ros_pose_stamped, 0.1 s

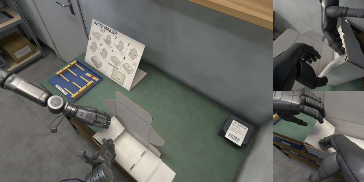R 404 -76 80, -16 58 -80, 99 9 -13, 96, tips 15 -12 123, 21 105 125, 4 106 125, -12 107 122, -28 104 102. L 502 -15 116, 46 -33 -82, -13 89 -43, 54, tips 15 -13 124, 21 -81 126, 3 -81 125, -12 -82 122, -27 -84 109. Base. Camera 332 -366 862, 46 38 -81, 64 -77 0
right_pose: {position: {x: 0.4037, y: -0.0758, z: 0.0800}, orientation: {x: -0.653, y: -0.688, z: -0.165, w: 0.272}}
right_gripper: {position: 0.0960}
right_thumb: {thumb_x: 0.0152, thumb_y: -0.0122, thumb_z: 0.1230}
right_index: {index_x: 0.0212, index_y: 0.1046, index_z: 0.1246}
right_middle: {middle_x: 0.0044, middle_y: 0.1064, middle_z: 0.1248}
right_ring: {ring_x: -0.0124, ring_y: 0.1070, ring_z: 0.1217}
right_little: {little_x: -0.0281, little_y: 0.1044, little_z: 0.1022}
left_pose: {position: {x: 0.5024, y: -0.0152, z: 0.1163}, orientation: {x: -0.116, y: 0.947, z: -0.202, w: 0.220}}
left_gripper: {position: 0.0535}
left_thumb: {thumb_x: 0.0149, thumb_y: -0.0125, thumb_z: 0.1244}
left_index: {index_x: 0.0207, index_y: -0.0808, index_z: 0.1256}
left_middle: {middle_x: 0.0035, middle_y: -0.0812, middle_z: 0.1254}
left_ring: {ring_x: -0.0125, ring_y: -0.0820, ring_z: 0.1215}
left_little: {little_x: -0.0273, little_y: -0.0839, little_z: 0.1093}
base: {forward: 0.0000, left: 0.0000, turn_left: 0.000}

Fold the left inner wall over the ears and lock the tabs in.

right_pose: {position: {x: 0.4035, y: -0.0753, z: 0.0796}, orientation: {x: -0.653, y: -0.687, z: -0.164, w: 0.273}}
right_thumb: {thumb_x: 0.0151, thumb_y: -0.0119, thumb_z: 0.1233}
right_index: {index_x: 0.0213, index_y: 0.1061, index_z: 0.1240}
right_middle: {middle_x: 0.0035, middle_y: 0.1063, middle_z: 0.1253}
right_ring: {ring_x: -0.0125, ring_y: 0.1077, ring_z: 0.1213}
left_pose: {position: {x: 0.5125, y: -0.0241, z: 0.0999}, orientation: {x: -0.035, y: 0.944, z: -0.192, w: 0.266}}
left_gripper: {position: 0.0536}
left_thumb: {thumb_x: 0.0150, thumb_y: -0.0124, thumb_z: 0.1248}
left_index: {index_x: 0.0207, index_y: -0.0809, index_z: 0.1257}
left_middle: {middle_x: 0.0034, middle_y: -0.0812, middle_z: 0.1254}
left_ring: {ring_x: -0.0125, ring_y: -0.0818, ring_z: 0.1215}
left_little: {little_x: -0.0273, little_y: -0.0840, little_z: 0.1092}
